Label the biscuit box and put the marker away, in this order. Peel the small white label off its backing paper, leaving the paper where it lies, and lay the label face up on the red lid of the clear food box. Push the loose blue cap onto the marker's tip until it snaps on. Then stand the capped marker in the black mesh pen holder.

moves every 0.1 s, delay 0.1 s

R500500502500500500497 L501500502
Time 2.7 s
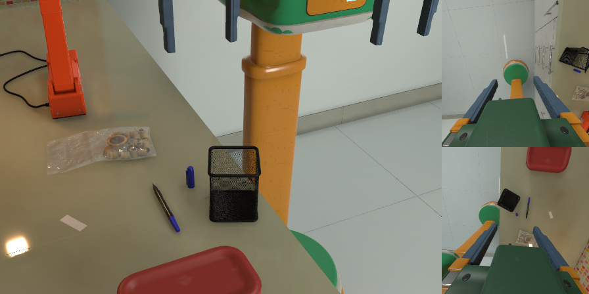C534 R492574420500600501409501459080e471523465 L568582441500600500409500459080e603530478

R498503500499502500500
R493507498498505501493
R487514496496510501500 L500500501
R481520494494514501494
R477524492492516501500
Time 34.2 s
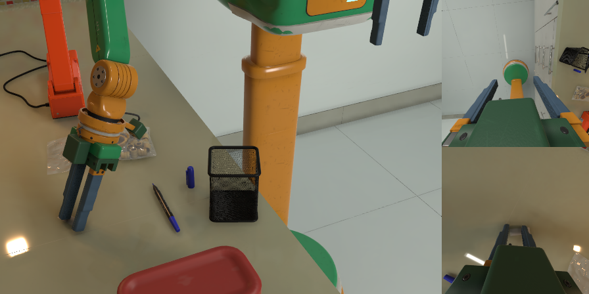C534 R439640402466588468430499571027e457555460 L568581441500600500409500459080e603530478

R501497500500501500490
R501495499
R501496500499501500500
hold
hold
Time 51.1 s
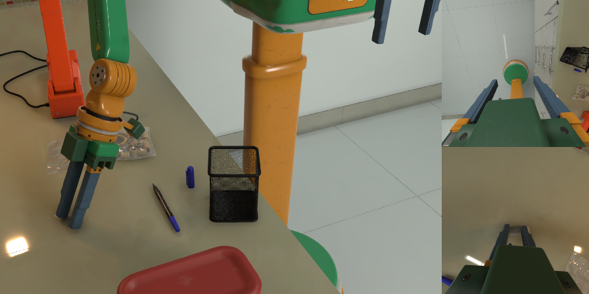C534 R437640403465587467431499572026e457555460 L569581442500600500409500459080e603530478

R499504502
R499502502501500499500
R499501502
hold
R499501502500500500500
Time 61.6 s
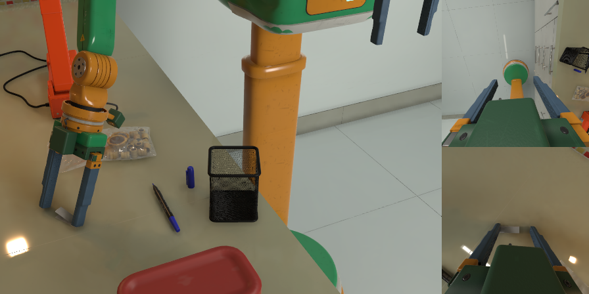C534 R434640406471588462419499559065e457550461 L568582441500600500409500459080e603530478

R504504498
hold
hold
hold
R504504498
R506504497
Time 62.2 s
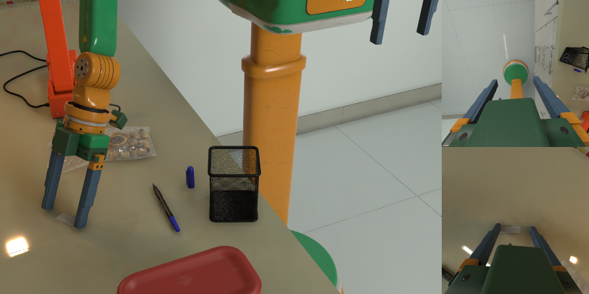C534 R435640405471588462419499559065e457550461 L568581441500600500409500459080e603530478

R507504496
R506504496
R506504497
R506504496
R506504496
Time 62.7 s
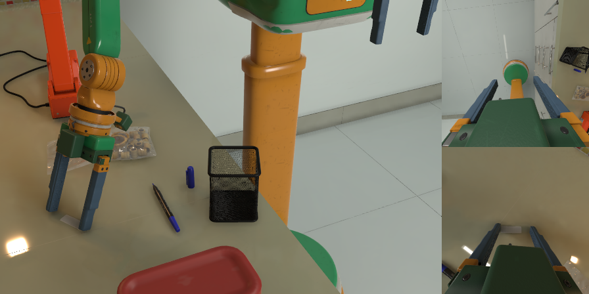C534 R437640404471588462419499559064e457551461 L568581441500600500409500459080e603530478

R507504495
R508504495
R508504495 L501501498
hold
hold
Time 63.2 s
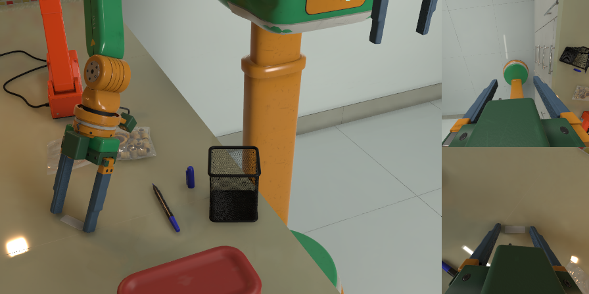C534 R439640403471588462419499559064e457552461 L568581442501600500409500459080e603530478

R503504497
hold
R501501499
R500500499
hold
R500497501
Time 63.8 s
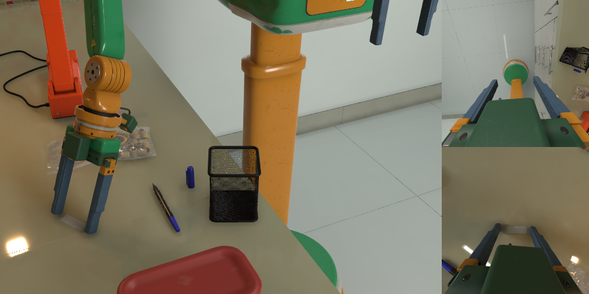C534 R440640402472588463419499558066e457552461 L568582441500600500409500459080e603530478

R499495502 L500500502
R499495503
hold
R502499501
hold
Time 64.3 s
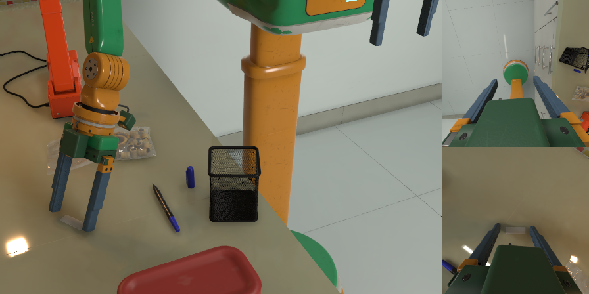C534 R439639402471588463419499559066e458550461 L568582441500600500409500459080e603530478

R501500501
hold
hold
R502499500500502501476
R503499498500504501460
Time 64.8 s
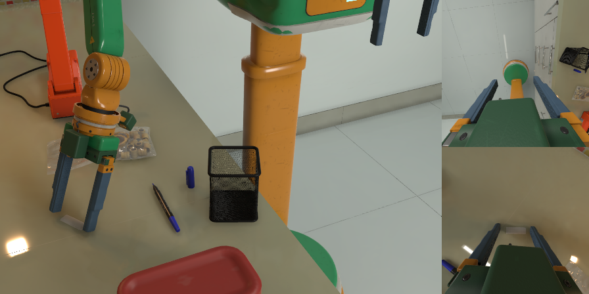C534 R439639402471588463420498559063e457551461 L568582441500600500409500459080e603530478

R504499498500505501460
R504499498500505501500
hold
R501500501
hold
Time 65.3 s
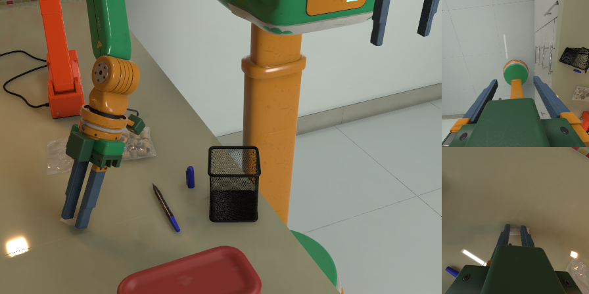C534 R440639401467588465423497564023e457553460 L568582441500600500409500459080e603530478

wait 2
R501502501
R500506502
R500508502
R500509502
R500510502
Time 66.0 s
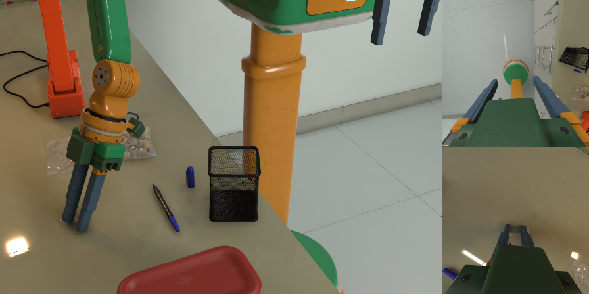C534 R440640401467587464424497564022e457555460 L568581441500600500409500459080e603530478

R500511502
R500512501
hold
R500513502
hold
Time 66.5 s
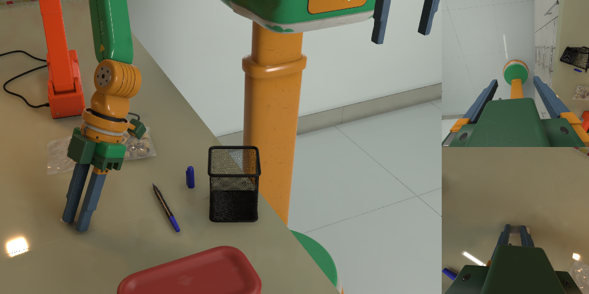C534 R440640401467587463424498564022e457556460 L568582442500600500409500459080e603530478

hold
hold
L498500498
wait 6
R498513503
R497513504
R496513504
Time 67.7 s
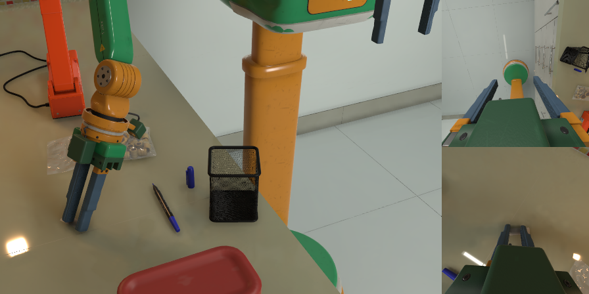C534 R440640401467587463423499564023e457555460 L569581442500600500409500459080e603530478

R495514505
R493514506
R493513506
R493514506
R493514506
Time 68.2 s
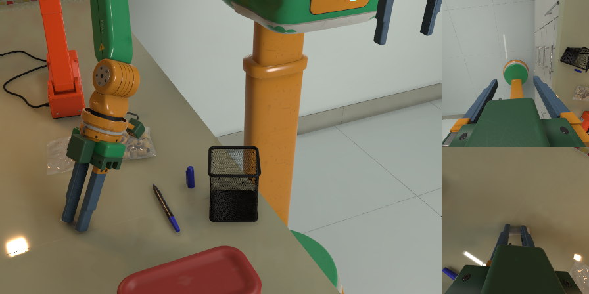C534 R440640401468587463423499564023e457554460 L569582441500600500409500459080e603530478

hold
R492513506
hold
hold
hold
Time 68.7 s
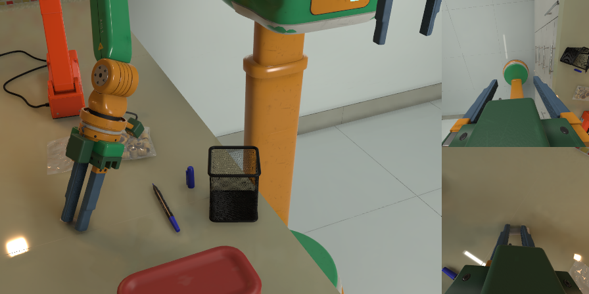C534 R440640401468587462423499564024e457554460 L569582441500600500409500459080e602530478

R494513505
hold
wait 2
R494514505503500499500
hold
hold
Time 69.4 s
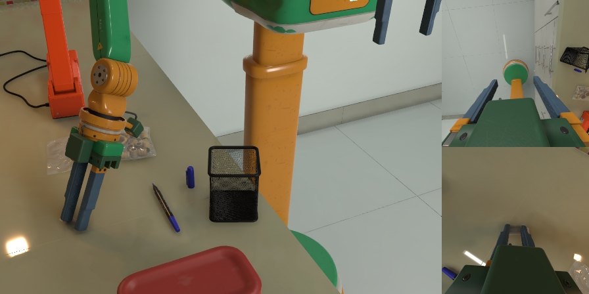C534 R440640401469587462423500564022e457554460 L569582442500600500409500459080e602530478

R495513504503501500500
hold
hold
L496500499
hold
hold
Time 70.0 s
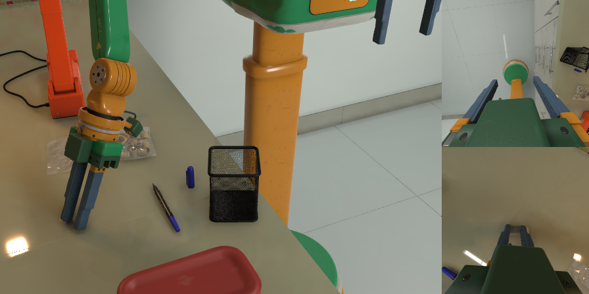C534 R440640402469587463423500564022e457554460 L569582442500600500409500459080e602530478

R494514505
R493514505502501499504
R492513506
R491514506503500499507
R491514506
R490514506502501499506
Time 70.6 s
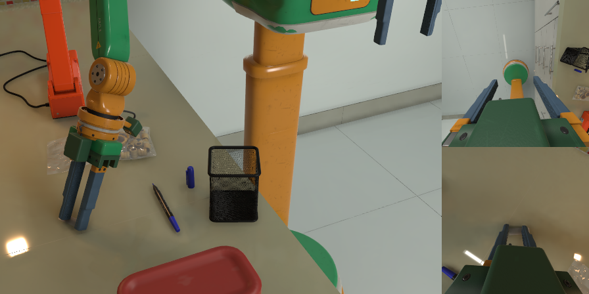C534 R439640402469587463423500563029e457554460 L569582441500600500409500459080e602530478

R491514506
R491514506502501500506
R491514506
R491514505
hold
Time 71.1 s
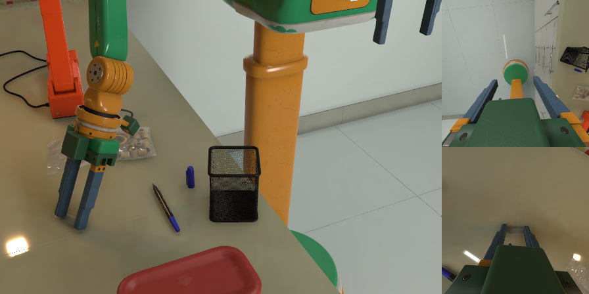C534 R438640403468587462423500564037e457553461 L569582442500600500409500459080e602530478

hold
hold
R493514503
R495514502502501499500
R497514501
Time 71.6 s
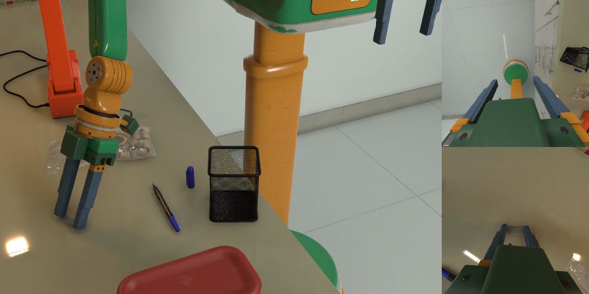C534 R438640403469587463423500564037e457553461 L569582442500600500409500459080e602530478

R499514500501500498500
R501514499
R502514498
R504513497501501497500
hold
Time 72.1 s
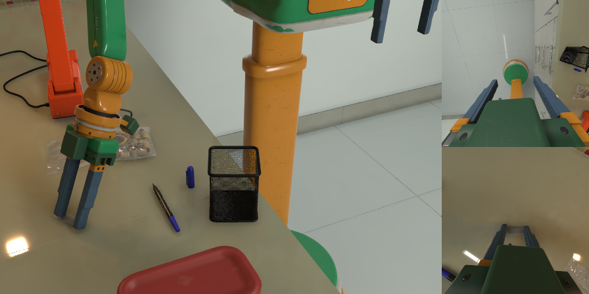C534 R438640403469587463423500564038e457554461 L568581442500600499409500459080e603530478

hold
hold
hold
R504514496
R506514495500500497500
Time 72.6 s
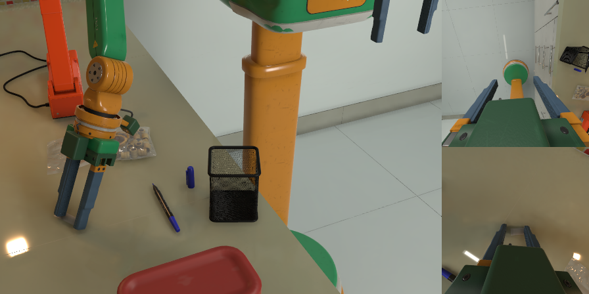C534 R438640403468587463424499565038e457554460 L568581442500600499409500459080e603530478

R506514495500499496496
R507514494
R508514494500500496492
R508513494
R507513495500500496496
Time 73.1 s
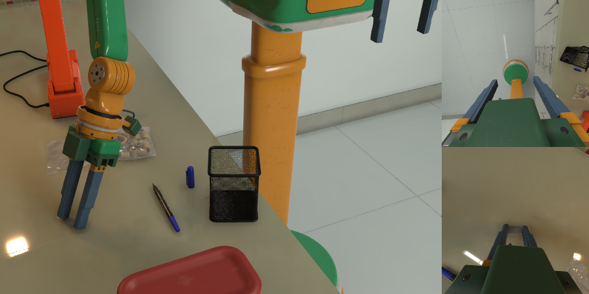C534 R439640402468587463424500565033e457554460 L568581442500600499409500459080e603530478

R507514495
R499503497500500500500
hold
R499503497500500499503
L501500501
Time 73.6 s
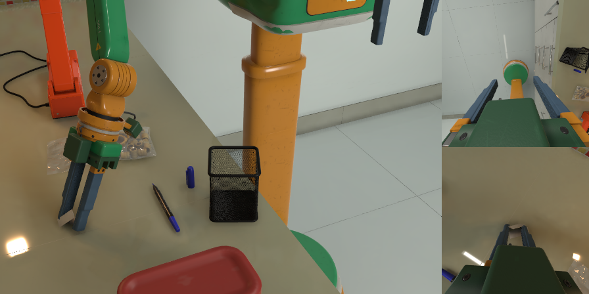C534 R439640401468587463424499564027e457553460 L568582441500600500409500459080e603530478

L500500501
hold
hold
hold
hold
hold
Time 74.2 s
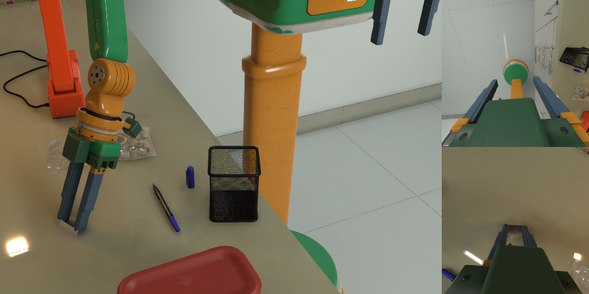C534 R439640401468587463424500565029e457553460 L568581441500600500409500459080e603530478

hold
R499502501502499499500
R499501501503498498500
R498501501505498496500
R499500501506499495500
R500500501507500494500
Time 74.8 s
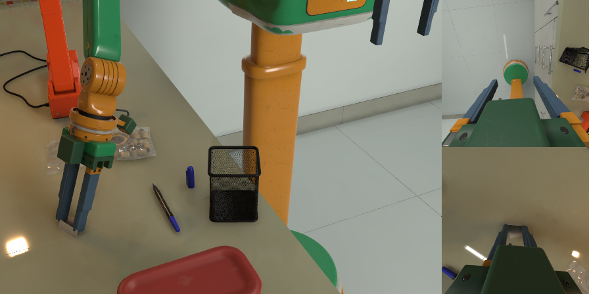C534 R438641401474591469422499563030e457554460 L568581441500600500409500459080e603530478

R499500501508500494504
R498499502508500494500
R498499503507500494500
R499499503506500496500
R500500503505500497500
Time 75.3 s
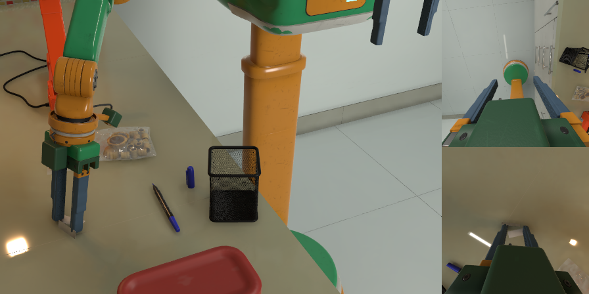C534 R438641402485597482422500562034e458562458 L568581441500600500409500459080e603530478

R500500503
hold
R500499502500500500500
hold
hold
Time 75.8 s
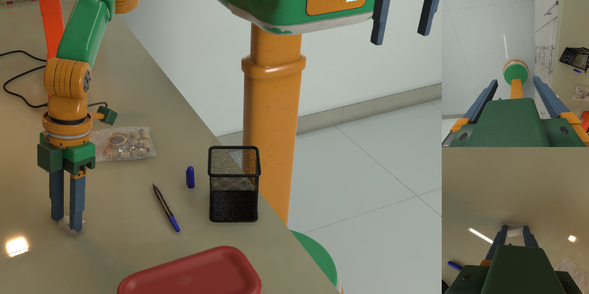C534 R438641402487598484422500562034e458564458 L568581441500600500409500459080e603530478

hold
R501500502500496501500
R500499502500492501500
R499499501501488502500
R499498500501485503500
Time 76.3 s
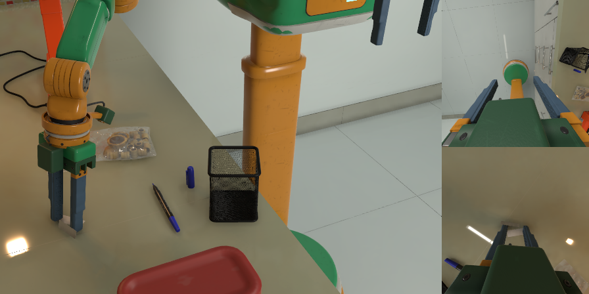C534 R437641402487598484416498554034e458564458 L568581441500600500409500459080e603530478

R499499500502483503500
R498498500502482503500
R498499500502482503500
R499499500502482503500
R499499499503481504500
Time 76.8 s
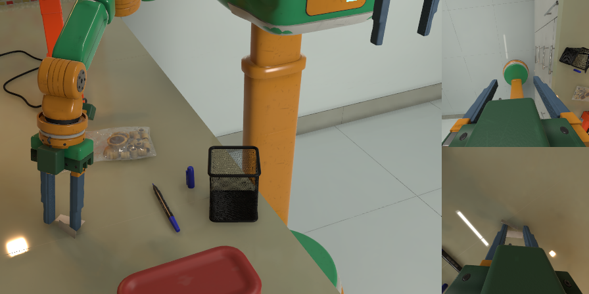C534 R436640401488598483403492524034e459565457 L568582441500600500409500459080e603530478

R499498499503481504500
R499498499502482503500
R499498499502482503500
R500499499502482504500
R500499499502481504500
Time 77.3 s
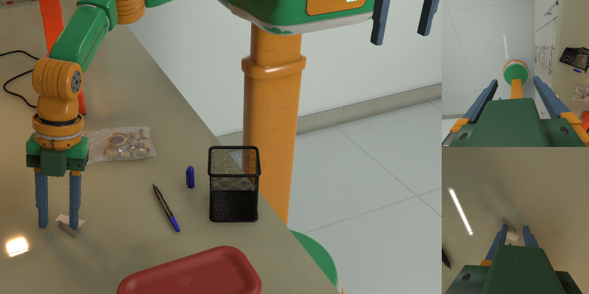C534 R435640399488598484402486490034e460568456 L568582441500600500409500459080e603530478

R500499499502481503500
R500499498502482503500
R501499499502482504500
R501499499502482504500
R500499499502481503500
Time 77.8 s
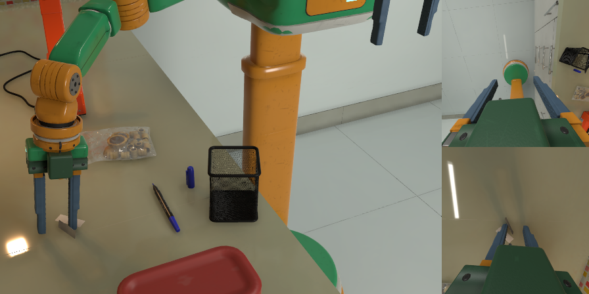C534 R435640398487598484412481457034e461570455 L568582441500600500409500459080e603530478

R501499498502481503500
R501499498502482504500
R502499499502482504500
R502499500502484503500
R502500500502487502500
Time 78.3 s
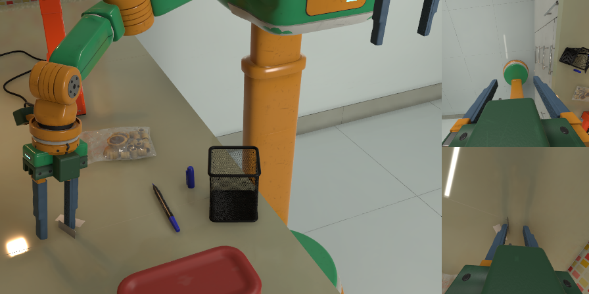C534 R435640396487598484432479430034e463572453 L568582441500600500409500459080e603530478

R501500500501492501500
R501499501500495501500
R501499502500497501500
R501499502
hold
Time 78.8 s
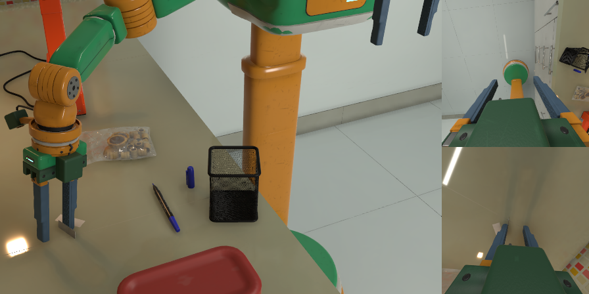C534 R435640396488598484439480424034e464572452 L568582441500600500409500459080e603530478

hold
hold
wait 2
R502499503
hold
R501499503
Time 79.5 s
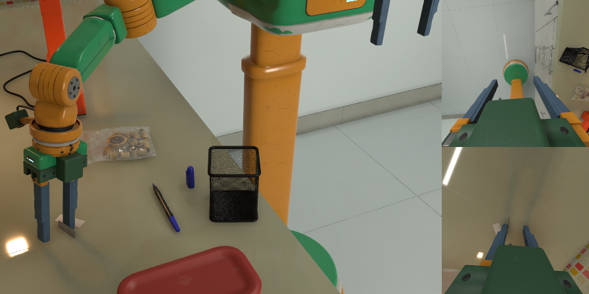C534 R436640396488598484439480424034e463572452 L568582441500600500409500459080e603530478

hold
hold
hold
R502499503500500500497
R503500504500500500497
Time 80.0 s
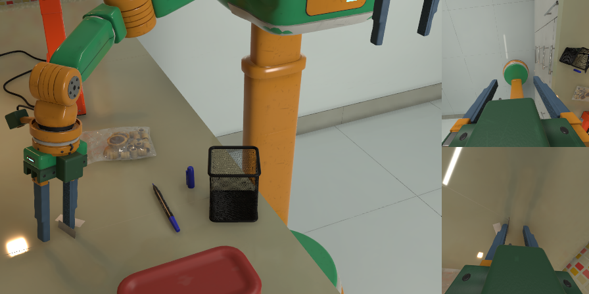C534 R436640396488598484439480424031e463572452 L568582441500600500409500459080e603530478

R503500505500500500497
R503500506
R503500505500500500497
R503500505
R503500505500500500497
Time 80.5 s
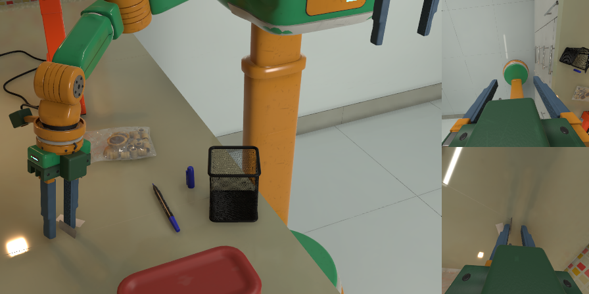C534 R437640397487598484439479424025e461570454 L568582441500600500409500459080e603530478

R503500505
R503500504500500500497
R503500504
R502500504500500499497
R502500505
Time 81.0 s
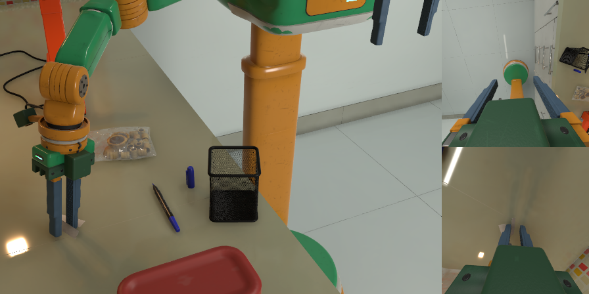C534 R438641398488598484439480424016e460569455 L568582441500600500409500459080e603530478

R503499504500500500497
R503500504
R502500503499500500497
hold
R500499502500500500497
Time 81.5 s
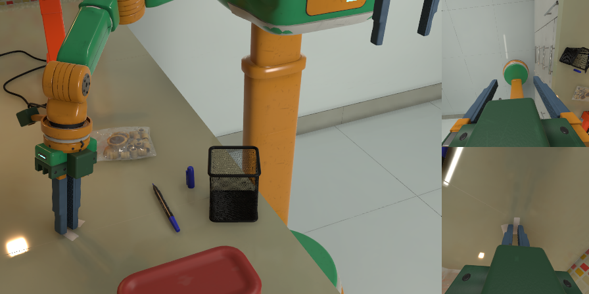C534 R438641399488598483439479424009e459568456 L568582441500600500409500459080e603530478

hold
R501499502500500500497
hold
hold
R501496502
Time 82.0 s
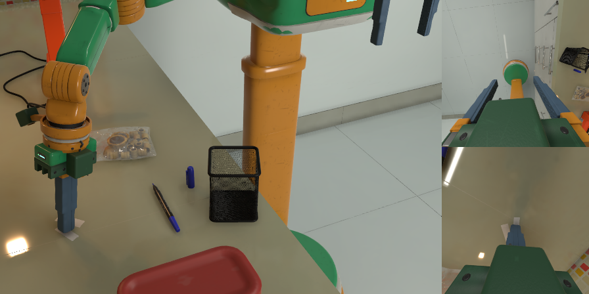C534 R438641399488598484439480424000e459568456 L568582441500600500409500459080e603530478

R500492502500502500500
R500490502499510500500
R501490502499519500500
R500492502498527499500
R500495501497533499500
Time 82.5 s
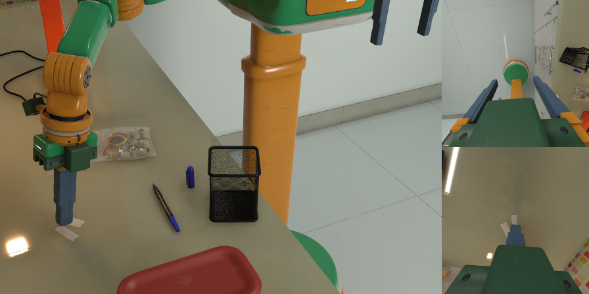C534 R438636399484598486422479441000e459566456 L568582441500600500409500459080e603530478

R500497501496538500500
R500497501495542500500
R500498501493546501500
R500498501492548502500
R500499501491550503500
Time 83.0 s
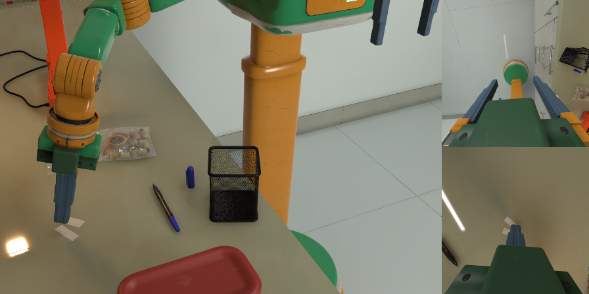C534 R437636399474596493404476515000e462571453 L568582441501600500409500459080e603530478

R500500501490550503500
R500501501488549504500
R499501501487548505500
R499501501487546505500
R500502501487543506500
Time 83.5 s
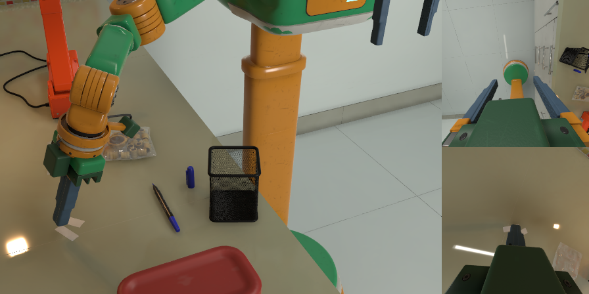C534 R437636399464593502454481587000e468575448 L568582441501600500409500459080e603530478

R500503501487538506500
R500503501488534506500
R500503502489528505500
R500503502491522505500
R500502502495513503500
